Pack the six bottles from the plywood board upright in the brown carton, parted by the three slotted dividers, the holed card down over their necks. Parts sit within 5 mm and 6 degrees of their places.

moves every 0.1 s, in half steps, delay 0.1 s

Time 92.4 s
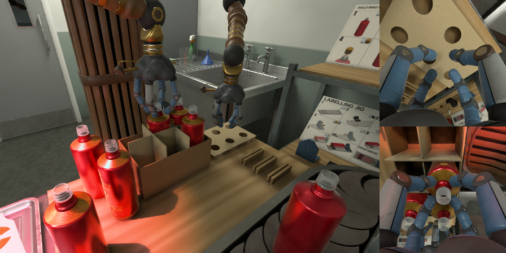C529 R474571407500600499515501599042t500469678i531500679m500531678r469499678e394459355 L543604447500600500441500580042t500530679i530500679m500469679r469500679e553485539

hold
R496476501
R496450501
R495426495
R492416485
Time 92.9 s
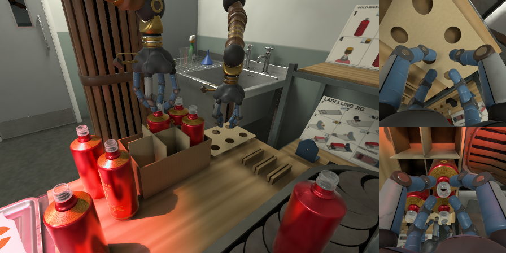C529 R474562407500600499515501599042t500469678i531500679m500531678r469499678e392455352 L543604447500600500441500580042t500530679i530500679m500469679r469500679e553485539

R483434457e474446471
R473464429
R466490411
R465506407
R465512407
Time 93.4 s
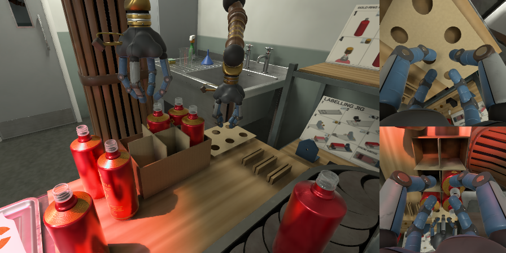C529 R468553390500600499515501599042t500469678i531500679m500531678r469499678e383445347 L543604447500600500441500581042t500530679i530500679m500469679r469500679e553484539

R467514405
R467514407
R467514407e462478494
R466512409e466478495
R466512411500500500500
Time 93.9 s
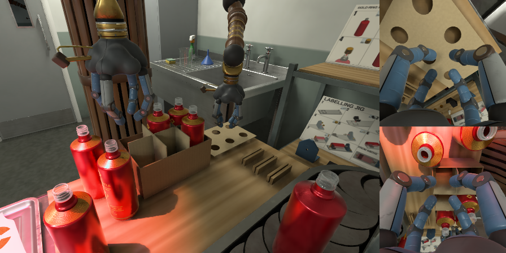C529 R458557362500600499515501599042t500469678i531500679m500531678r469499678e368437345 L543604447500600500441500580042t500530679i530500679m500469679r469500679e553484539

R473510431
R481506452
R488502476
hold
hold
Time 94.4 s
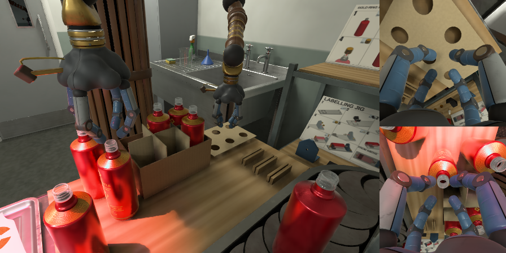C529 R454559350500600500515500599042t500469678i531500679m500531678r469499678e363436345 L543604447500600500441500580042t500530679i530500679m500469679r469500679e553484539

hold
R498516502
R498534502
R500542502
R500540502t500502500i498500500m500498500r502501500
